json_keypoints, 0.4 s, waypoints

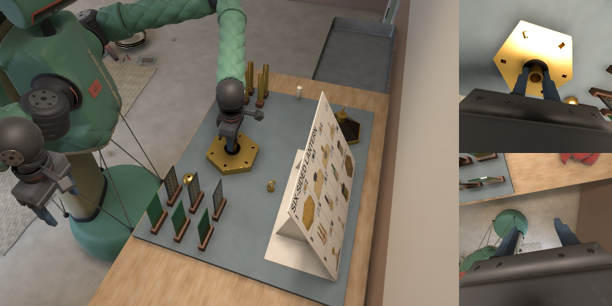R 272 -608 274, 0 0 -100, -28 -96 0, 72. L 638 -241 73, 0 1 -100, -31 -95 0, 28. Base. Camera 673 -1023 918, -4 66 -75, 100 2 -3
{"right": {"points": [271.7, -607.7, 393.5, 284.9, -563.4, 273.5, 259.3, -652.0, 273.5]}, "left": {"points": [638.7, -241.7, 192.7, 631.0, -263.8, 72.6, 645.8, -218.3, 72.8]}, "base": [0.0, 0.0, 0.000]}

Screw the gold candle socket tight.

{"right": {"points": [271.7, -607.8, 393.5, 284.9, -563.5, 273.5, 259.3, -652.2, 273.4]}, "left": {"points": [638.3, -242.0, 192.1, 629.7, -246.7, 72.1, 646.6, -235.9, 72.2]}}
